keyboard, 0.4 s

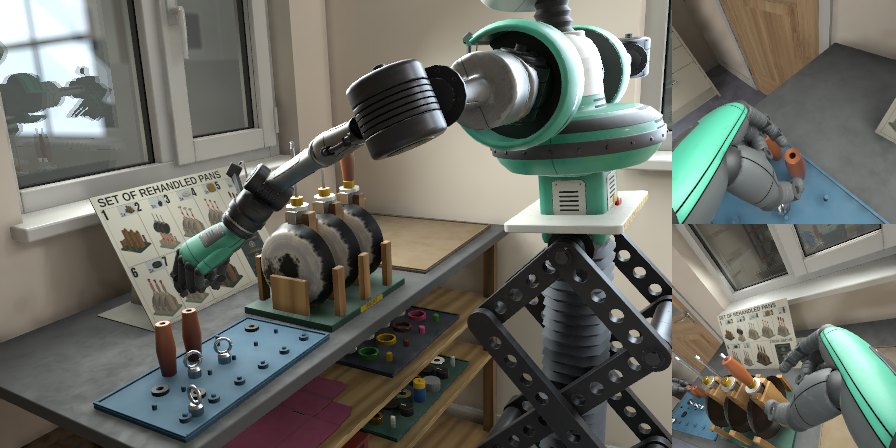R 187 107 1472, -50 47 -72, -82 0 57, 21, tips 14 22 125, 15 72 126, 6 43 74, -10 40 66, -22 39 59. L -255 349 990, -20 91 37, 87 0 49, 25, tips 15 -19 124, 15 -74 125, 7 -44 74, -10 -40 66, -22 -39 59. Base. Camera 490, -1 25 97, 100 6 0

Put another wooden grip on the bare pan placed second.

L> a7 f9 s2 x1
